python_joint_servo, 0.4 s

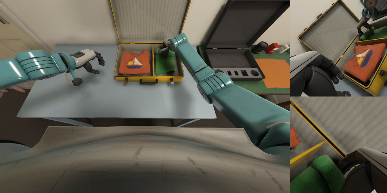R joints 55 6 -35 53 11 -50 25, 700 -137 48, 15 1 -99, 99 6 15, 61, tips 15 9 125, 21 85 125, 4 84 125. L joints 67 76 -76 136 32 -47 56, 451 228 178, 24 -10 -97, -89 38 -26, 28, tips 15 -25 124, 21 -68 125, 4 -69 125. Torso joints 303. Base. Head 1 66. Camera 129 1 554, 41 0 -91, 1 -100 0
right.servo_j([0.965, 0.107, -0.610, 0.923, 0.192, -0.876, 0.445])
right.gripper.move(0.061)
right.move_thumb(0.015, 0.009, 0.125)
right.move_index(0.021, 0.085, 0.125)
right.move_middle(0.004, 0.084, 0.125)
left.servo_j([1.162, 1.325, -1.330, 2.374, 0.564, -0.812, 0.972])
left.gripper.move(0.028)
left.move_thumb(0.015, -0.025, 0.124)
left.move_index(0.021, -0.068, 0.125)
left.move_middle(0.004, -0.069, 0.125)
torso.move(0.303)
base.move(0.000, 0.000, 0.000)
head.move(0.009, 1.153)

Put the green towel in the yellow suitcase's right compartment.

right.servo_j([0.960, 0.112, -0.609, 0.937, 0.190, -0.880, 0.447])
